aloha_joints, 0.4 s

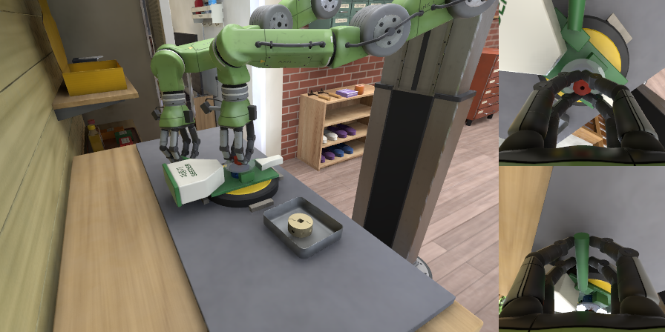R joints 8 37 22 24 163 94 -64, 662 -235 67, 9 18 -98, -90 -42 -16, 16, tips 19 -16 146, 18 17 146, -18 17 146, -18 -16 146. L joints -30 35 20 37 142 113 -155, 568 -84 102, 0 1 -100, -85 -53 0, 0, tips 19 5 146, 18 -7 146, -18 -6 147, -18 8 146. Torso joints 817. Base. Camera 893 444 411, -49 -73 -48, -82 57 -3
[-0.527, 0.610, 0.351, 0.654, 2.487, 1.978, -2.705, 0.00, 0.019, 0.005, 0.146, 0.018, -0.007, 0.146, -0.018, -0.006, 0.147, -0.018, 0.008, 0.146, 0.143, 0.647, 0.379, 0.412, 2.839, 1.644, -1.115, 0.13, 0.019, -0.016, 0.146, 0.018, 0.017, 0.146, -0.018, 0.017, 0.146, -0.018, -0.016, 0.146, 0.817, 0.000, 0.000, 0.000]

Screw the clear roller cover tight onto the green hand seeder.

[-0.526, 0.600, 0.335, 0.701, 2.488, 1.994, -2.390, 0.17, 0.018, 0.019, 0.147, 0.018, -0.020, 0.147, -0.018, -0.019, 0.146, -0.018, 0.019, 0.147, 0.142, 0.640, 0.388, 0.417, 2.836, 1.650, -1.115, 0.01, 0.018, -0.007, 0.143, 0.019, 0.003, 0.141, -0.017, 0.004, 0.141, -0.017, -0.003, 0.141, 0.817, 0.000, 0.000, 0.000]
